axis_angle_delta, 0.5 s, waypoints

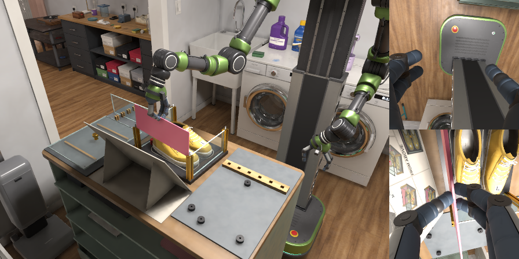R 657 -405 1124, -13 -3 -99, -99 9 13, 0, tips 0 -8 144, 12 6 146, -12 7 146. L 186 141 827, 0 0 -100, 0 -100 0, 83, tips 0 51 145, 12 -49 147, -12 -50 146. Base. Camera 1414 319 1748, -68 -49 -55, -59 81 0

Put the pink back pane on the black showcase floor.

right position: 0.0 -0.6 -1.0; rotation: 1.00 -0.10 0.01 1.8; thumb: 0.0 2.4 -1.4; index: 0.0 -2.1 -1.2; middle: 0.0 -2.0 -1.1
left position: 0.0 0.0 0.0; gripper: 8.4; thumb: 0.0 0.0 0.0; index: 0.0 0.0 0.0; middle: 0.0 0.0 0.0
base: 0.0 0.0 0.0
